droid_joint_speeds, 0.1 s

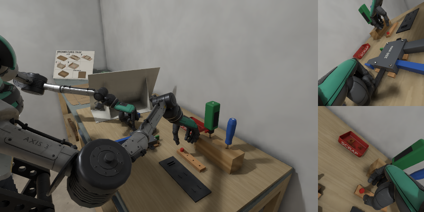R joints 54 32 -57 83 33 -67 44, 610 -149 82, 0 1 -100, 100 0 0, 33, tips 15 23 124, 21 71 125, 4 71 125, -13 73 121, -28 75 109. L joints 32 50 -50 102 51 -33 4, 517 132 41, 21 -16 -96, -76 59 -27, 0, tips 21 -44 80, 17 -50 125, 7 -43 74, -10 -40 66, -23 -38 59. Torso joints 339. Base. Camera 190 -629 508, 49 77 -40, 84 -53 0

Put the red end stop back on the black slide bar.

[-0.02, -0.03, -0.01, -0.08, -0.02, 0.06, -0.01, 0.62, 0.000, 0.000, 0.000, 0.000, 0.000, 0.000, 0.000, 0.000, 0.000, 0.000, 0.000, 0.000, 0.000, 0.000, 0.000, 0.00, 0.00, 0.00, -0.01, 0.01, 0.00, -0.01, 1.00, 0.000, 0.000, 0.000, 0.000, 0.000, 0.000, 0.000, 0.000, 0.000, 0.000, 0.000, 0.000, 0.000, 0.000, 0.000, 0.000, 0.000, 0.000, 0.00]
